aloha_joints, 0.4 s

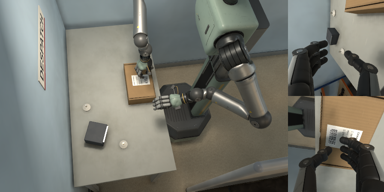R joints 71 16 -101 101 -73 -19 160, 391 -4 929, -3 7 -100, 97 23 -2, 18, tips 0 -18 145, 23 17 146, 0 18 146, -23 17 146. L joints -40 44 -37 129 48 -17 16, 358 247 971, 89 -1 -45, -45 0 -89, 39, tips 0 29 145, 23 -28 147, 0 -28 147, -23 -28 147. Torso joints 908. Base. Camera 614 762 2304, -13 -40 -91, -98 16 7
[-0.696, 0.771, -0.650, 2.248, 0.836, -0.300, 0.286, 0.31, 0.000, 0.029, 0.145, 0.023, -0.028, 0.147, 0.000, -0.028, 0.147, -0.023, -0.028, 0.147, 1.237, 0.276, -1.768, 1.759, -1.277, -0.329, 2.793, 0.14, 0.000, -0.018, 0.145, 0.023, 0.017, 0.146, 0.000, 0.018, 0.146, -0.023, 0.017, 0.146, 0.908, 0.000, 0.000, 0.000]

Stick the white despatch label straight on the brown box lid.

[-0.696, 0.772, -0.650, 2.246, 0.836, -0.299, 0.288, 0.31, 0.000, 0.030, 0.145, 0.023, -0.028, 0.147, 0.000, -0.028, 0.147, -0.023, -0.028, 0.146, 1.264, 0.559, -1.620, 1.905, -1.130, -0.265, 2.691, 0.32, 0.000, -0.030, 0.145, 0.023, 0.028, 0.146, 0.000, 0.028, 0.146, -0.023, 0.028, 0.146, 0.908, 0.000, 0.000, 0.000]
